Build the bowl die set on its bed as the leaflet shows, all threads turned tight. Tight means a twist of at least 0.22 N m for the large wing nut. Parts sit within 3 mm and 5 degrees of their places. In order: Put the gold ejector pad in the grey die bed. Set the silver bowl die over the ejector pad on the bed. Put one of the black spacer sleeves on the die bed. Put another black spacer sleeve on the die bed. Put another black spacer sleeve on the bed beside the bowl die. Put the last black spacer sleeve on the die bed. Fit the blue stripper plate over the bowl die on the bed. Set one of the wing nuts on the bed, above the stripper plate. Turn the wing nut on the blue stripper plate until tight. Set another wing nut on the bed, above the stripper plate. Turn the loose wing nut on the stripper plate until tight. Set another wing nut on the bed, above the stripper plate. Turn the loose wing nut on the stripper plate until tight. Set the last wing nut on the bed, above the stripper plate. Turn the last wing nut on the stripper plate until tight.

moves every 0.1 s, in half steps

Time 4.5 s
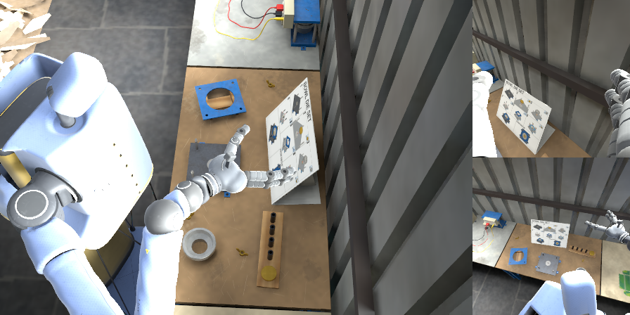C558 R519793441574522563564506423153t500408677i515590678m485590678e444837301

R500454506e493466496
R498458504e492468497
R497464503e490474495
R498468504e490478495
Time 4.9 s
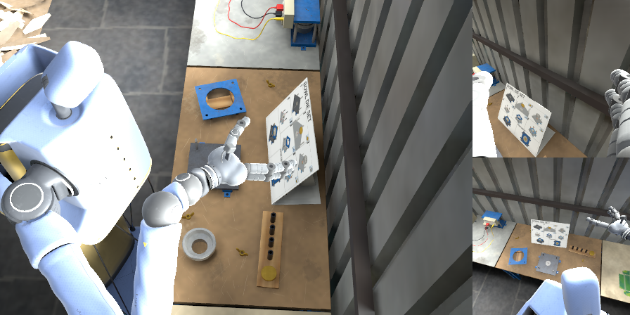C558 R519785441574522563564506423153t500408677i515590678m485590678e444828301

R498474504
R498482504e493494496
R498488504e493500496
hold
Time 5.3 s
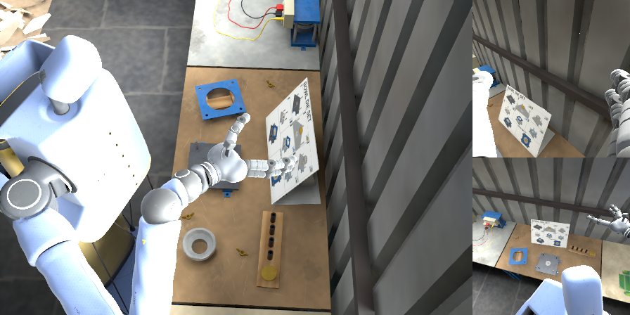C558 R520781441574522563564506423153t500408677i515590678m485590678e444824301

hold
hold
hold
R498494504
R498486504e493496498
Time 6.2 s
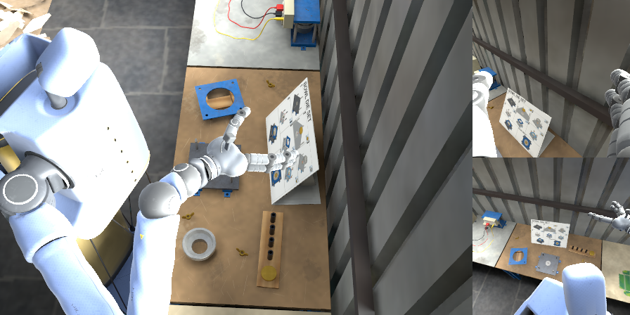C558 R520772441574522563564506423153t500408677i515590678m485590678e444816301

R500452506e493464496
R500454506e493466496
R498456504e493468496
R498460504e493472496
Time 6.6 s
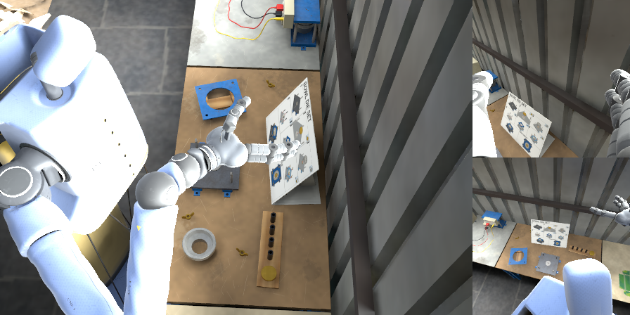C558 R520763441574522563564506423153t500408677i515590678m485590678e444806301

R498464504e492474497
R498458504e492468497
R498458504e490470495
R497466506e490478495
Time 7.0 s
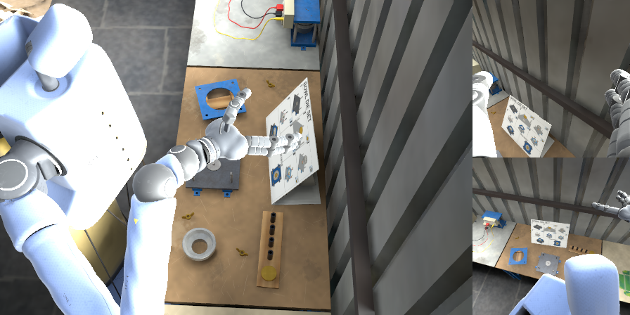C558 R520754441574522563564506423153t500408677i515590678m485590678e444798301

R497484506
hold
hold
hold
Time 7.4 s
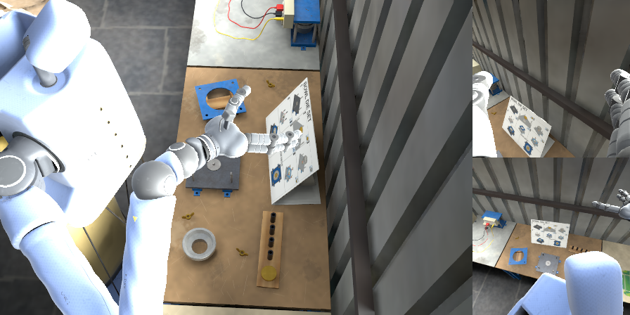C558 R520753441574522563564506423153t500408677i515590678m485590678e444796301

hold
hold
B497500504
B489501513
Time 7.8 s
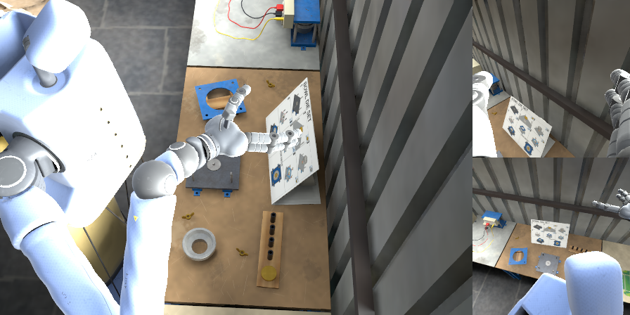C558 R519753442574522564564506424153t500408677i515590678m485590678e444796301

B480502524
B471502535
B463502544
B454502553
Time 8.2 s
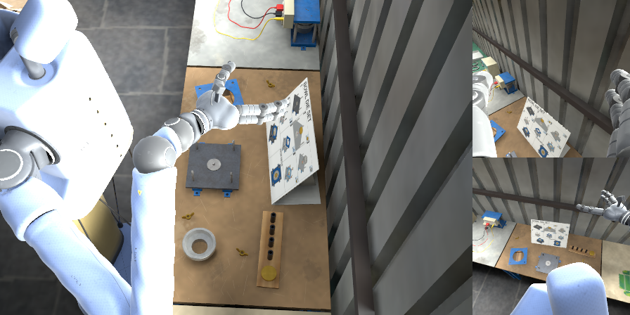C558 R510753466566522572573506432153t500408677i515590678m485590678e451795315

B448502561
B443502568
B438502574
B434502578
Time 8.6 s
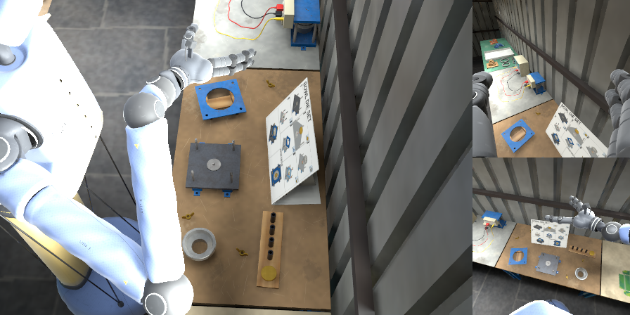C558 R486753506550522584585506448153t500408677i515590678m485590678e458796345

B433502580
B433502580
R499498501 B433502579
B434501578
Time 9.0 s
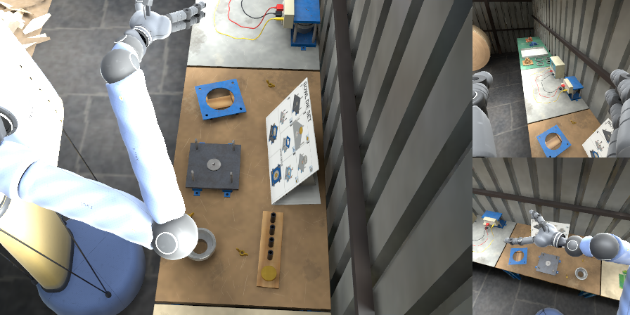C558 R448753545529522593595506469153t500408677i515590678m485590678e460796381

B438501573
B443502568
B449502561
B455502553
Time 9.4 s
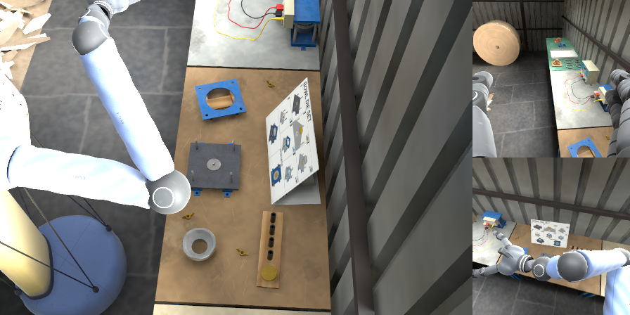C558 R415753567512522597599506487153t500408677i515590678m485590678e455796412

B463502544
B471502535
B480501524
B489501512
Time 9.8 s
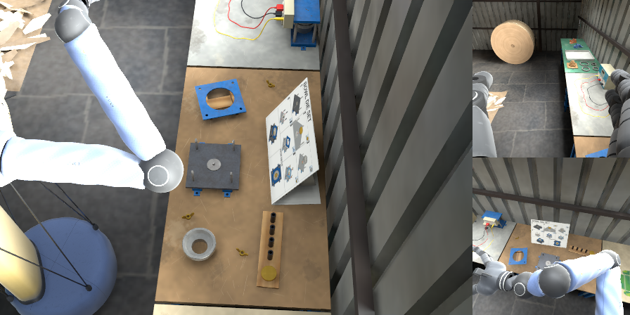C558 R393753578501522598600506498153t500408677i515590678m485590678e449797428

hold
hold
hold
hold
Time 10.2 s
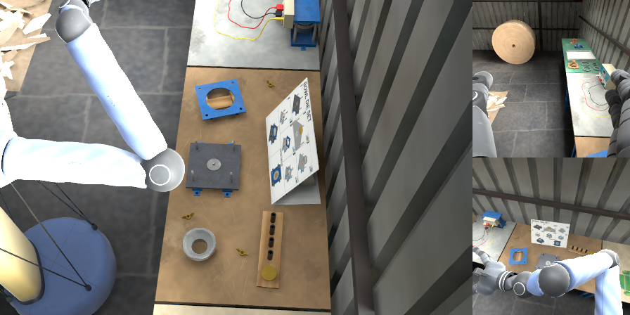C558 R393753578501522598600506498153t500408677i515590678m485590678e449796429

hold
hold
hold
hold
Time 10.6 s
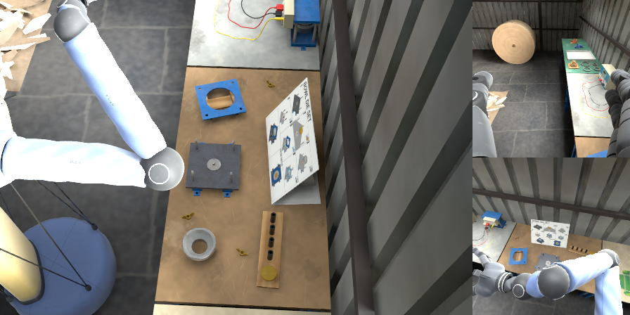C558 R392753578501522598600506498153t500408677i515590678m485590678e449796430

hold
hold
R501504504497500503500
R513514507494502505500
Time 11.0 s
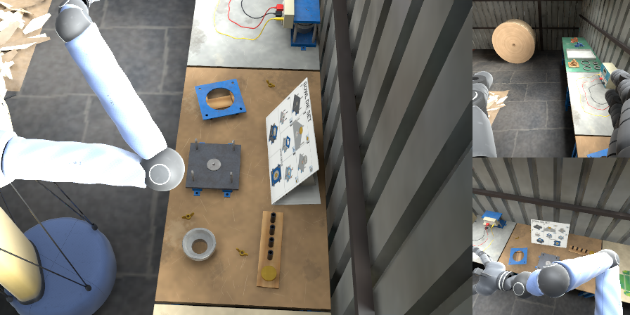C558 R394754579501523597600507498153t500408677i515590678m485590678e449796430

R527526511490504510500e498500477
R541538511484506515500e499494470
R556550510481508521500e498494463
R572564509478512526500e497490459
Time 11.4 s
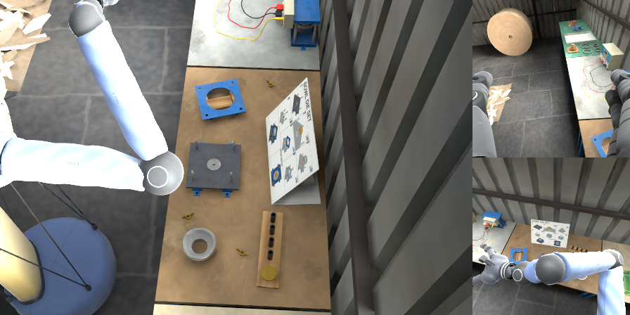C558 R404764581502535594598519491153t500408677i515590678m485590678e449794426

R585576505475514529500e496488457
R596588497472516532500e494484453
R608596486469522537500e494480450
R621606471468526542500e492474445
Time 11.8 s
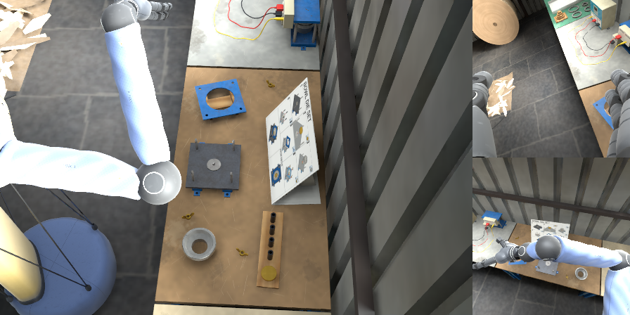C558 R427784579502554584587541472153t500408677i515590678m485590678e448791417

R629614455468530544500e490478443
R638622436466536546500e489476442
R641628419466540549500e487476443
R646630401467546550500e486472442
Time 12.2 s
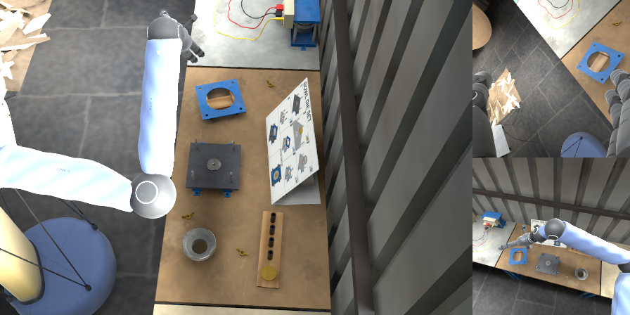C558 R454808566499571571562556445153t500408677i515590678m485590678e446786405

R640630386469550549500
R632632375470554544500
R624638369471558542500
R618638360472562537500e484450451
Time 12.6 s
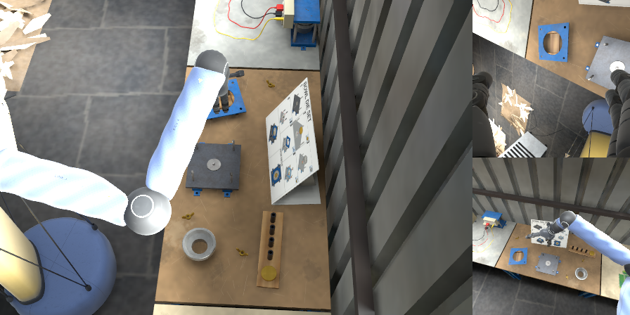C558 R484838539496583555513555418153t500408677i515590678m485590678e443789395

R607634354472564532500e484430454
R607636330469568529500e486454459
R596636322471568527500e490490469
R581624327471564522500e493500481
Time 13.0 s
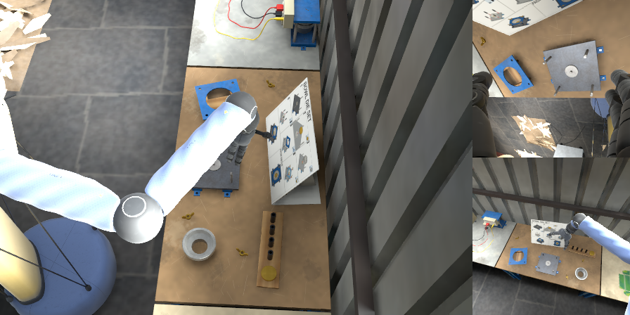C558 R506868505497592539461535415153t500408677i515590678m485590678e439780386

R570608327473560515500e491494481
R559602323473558512500e492500480
R549586325474556511500e495498483
R537572333476552509500e496504490
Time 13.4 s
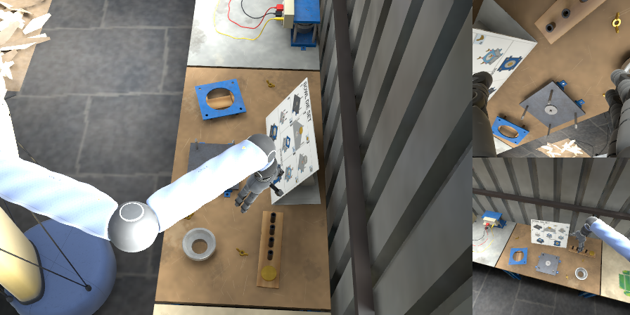C558 R522892461499598521421512439153t500408677i515590678m485590678e437778380

R528560341477548505500e495500489
R521550353479542504500e497502491
R518536368482536501500e497500494
R510530383483532502500e500508500
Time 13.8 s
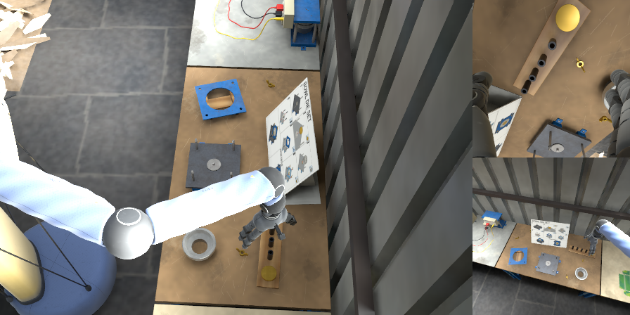C558 R527903429500600508406503465153t500408677i515590678m485590678e435778376

R505522407486526500500e500506500
R504514425489520500500e501506501
R501506446492514500500e504504504
R498504469494508500500
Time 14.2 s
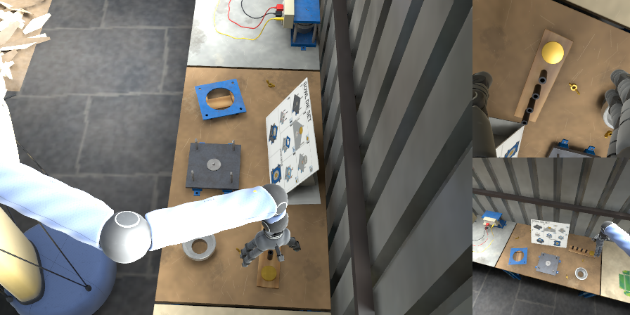C558 R528907414500600501402500479153t500408677i515590678m485590678e434778374

R497498489496504498500
hold
hold
hold
hold
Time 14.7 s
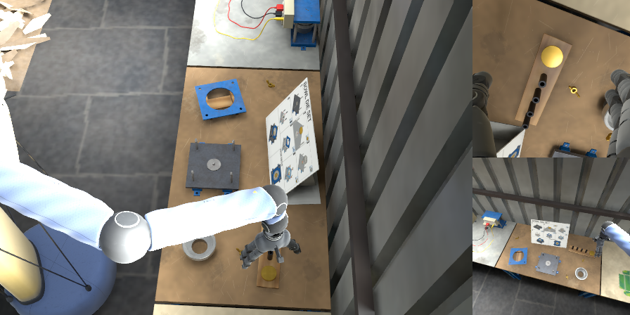C558 R528907413500600500402500479153t500408677i515590678m485590678e434778373

hold
R494492503
hold
hold
R497496503
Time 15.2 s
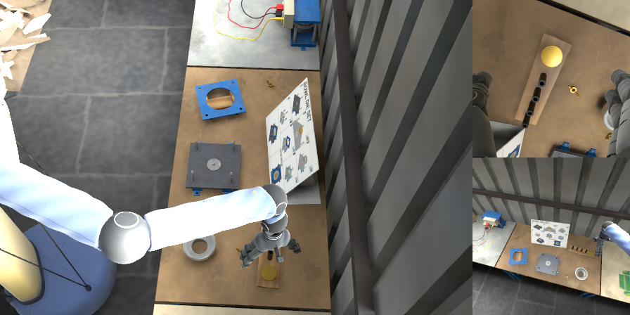C558 R528906413500600500402500479153t500408677i515590678m485590678e433777373

hold
Rt500502500i500499500m500499500
R496504501t500510500i500490500m500490500
R494514500t500512500i500488500m500488500
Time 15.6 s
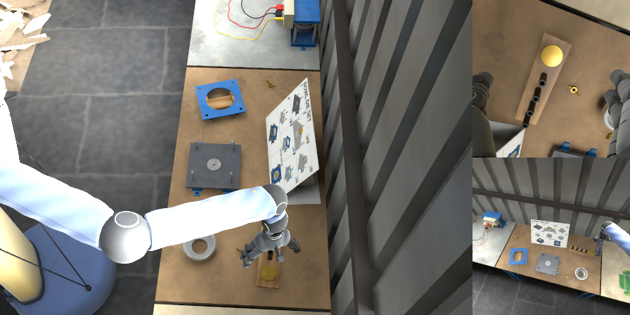C558 R528906413500600500402500479153t500410677i515589678m485589678e434778373

R496522498t500511500i500489500m500489500
R496526498t500508499i500490499m500490499
R497526500t500506500i500489500m500489500
R497524500500500500500t500506500i500489500m500489500
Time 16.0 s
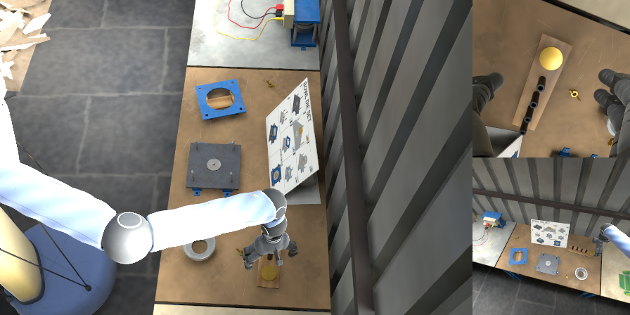C558 R528913413500600500402500479125t500425677i515572678m485572678e434781374

R497524500t500506500i500488500m500488500
R496526498t500507500i500489500m500489500
R497524500t500508500i500489500m500489500
R497524500t500508500i500488500m500488500
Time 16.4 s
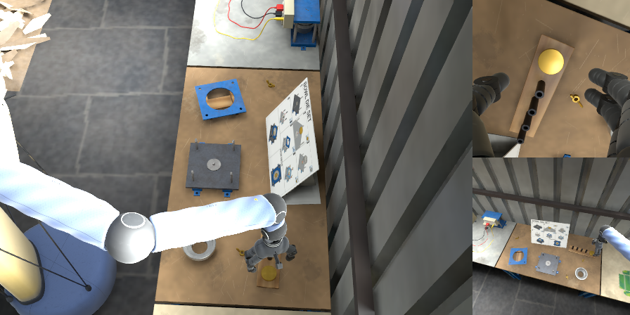C558 R528919412500600500402500479103t500433677i515558678m485558678e435784376

R497526500t500509500i500488500m500488500
R496526498t500509500i500490500m500490500
R496524498t500509500i500495500m500495500
R496524498t500509500i500497500m500497500
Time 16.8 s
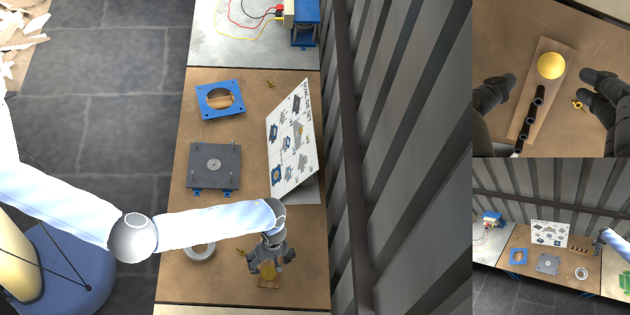C558 R528925412500600500402500479080t500443677i515546678m485546678e436788377

R496524498t500509500
R499524499t500500499i500498500m500498500
R496526498t500506499i500493499m500493499
R496526498t500504500i500499500m500499500
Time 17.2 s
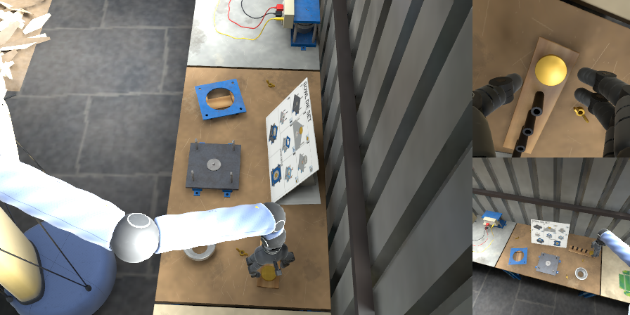C558 R528932411500600500402500479072t500449676i515543678m485543678e436792379

R497524500t500508499i500496499m500496499
R497524500t500502500i500503500m500503500e509522524
R496526501
R497526500
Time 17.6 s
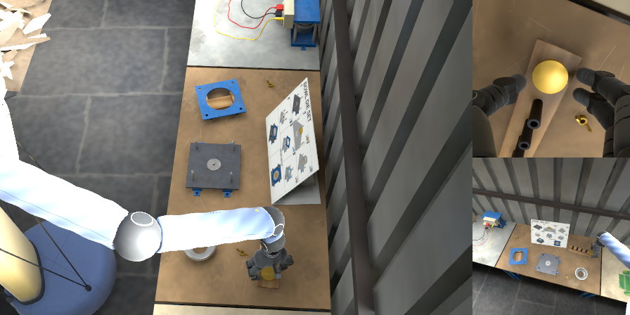C558 R528938411500600500402500479066t500455676i515543678m485543678e437795381

R497528500
R497526500
R496518501
hold
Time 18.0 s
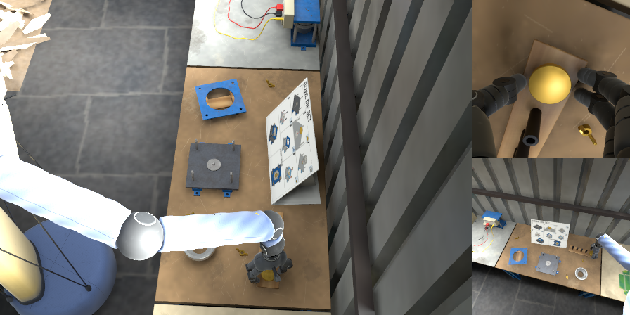C558 R528944411499600500402499479067t500455676i515544678m485544678e437799383

hold
Rt500506500i500494500m500494500
Rt500512500i500488500m500488500
Rt500512500m500488500
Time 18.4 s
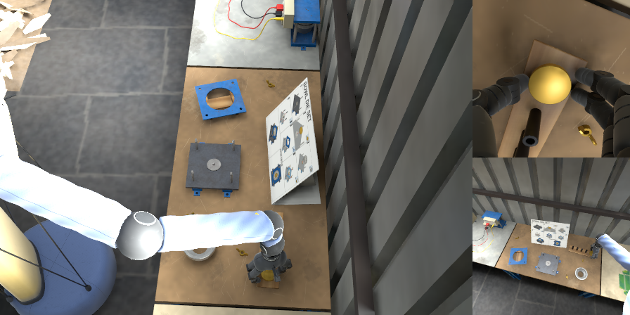C558 R528944411500600500402500479054t500461676i515538678m485538678e437799383

Rt500501500i500498500m500499500
Rt500502499i500501500m500498499
Rt500507499i500498500m500492499
Rt500509499i500496500m500492499
Ri500495500m500491499
Rt500509498i500496499m500490498
Rt500510498i500495499m500489498
Rt500511498m500488498
hold
Rt500512497i500494499m500487497
hold
Rt500514497i500493499m500485497
hold
Rt500515496i500492498m500484496
hold
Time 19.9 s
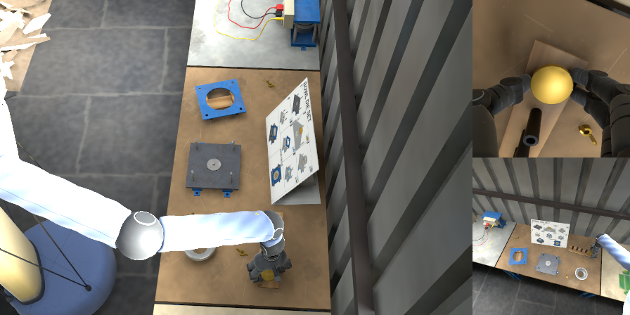C558 R528944411500600500402500479050t500464676i515533678m485538678e437799383

Rt500517496i500491498m500483496
hold
Rt500518495i500490498m500481496
Rt500519494i500489497
hold
R496494501t500521494i500488497m500479495
R496478501
R496456501t500522494i500487497m500478495
R491430508500498500500
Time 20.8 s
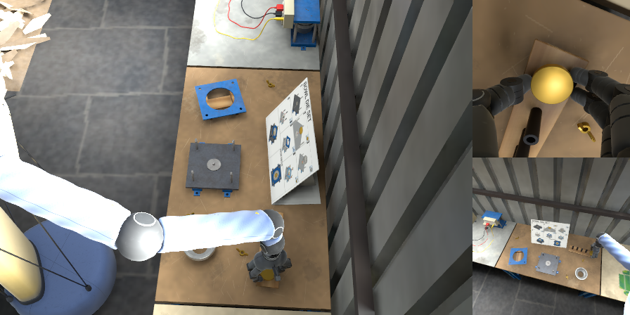C558 R528941411500600500402500479048t500465676i515534678m485536678e437797382

R484412518500494500500t500523493i500484496m500479495
R471418539500486500500t500522493m500483495
R457438557500478500500e499462493
R444462575500472500500t500521494m500484496e501472499
